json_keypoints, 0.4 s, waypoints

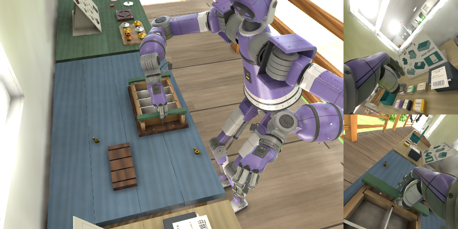R 451 -2 81, -4 1 -100, 14 99 1, 19, tips 15 28 124, 24 62 126, 6 63 125, -10 38 62. L 401 527 225, 39 41 -82, -81 -27 -52, 22, tips 15 -28 124, 23 -65 125, 7 -66 125, -10 -40 66. Base. Camera 749 875 946, -26 -68 -69, -93 37 0
{"right": {"points": [455.8, -4.1, 200.9, 448.3, -21.9, 80.8, 454.0, 16.9, 81.1], "thumb": [14.6, 28.1, 124.3], "index": [23.5, 62.0, 126.1], "middle": [5.9, 62.6, 124.9], "ring": [-10.1, 38.0, 61.8]}, "left": {"points": [354.0, 478.8, 323.8, 384.2, 521.8, 213.9, 418.3, 533.0, 235.7], "thumb": [15.1, -28.4, 123.9], "index": [23.3, -65.2, 125.4], "middle": [6.9, -65.6, 125.3], "ring": [-10.1, -40.4, 65.8]}, "base": [0.0, 0.0, 0.000]}

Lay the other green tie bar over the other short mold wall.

{"right": {"points": [456.0, -4.3, 186.3, 449.6, -14.8, 66.3, 453.1, 9.5, 66.5], "thumb": [16.7, 43.0, 119.7], "index": [22.2, 53.5, 123.6], "middle": [5.7, 56.5, 122.4], "ring": [-9.9, 38.7, 61.3]}, "left": {"points": [354.1, 478.8, 323.7, 384.2, 521.8, 213.7, 418.6, 533.1, 235.7], "thumb": [15.0, -28.5, 123.9], "ring": [-10.1, -39.7, 65.3]}, "base": [0.1, 0.1, 0.000]}
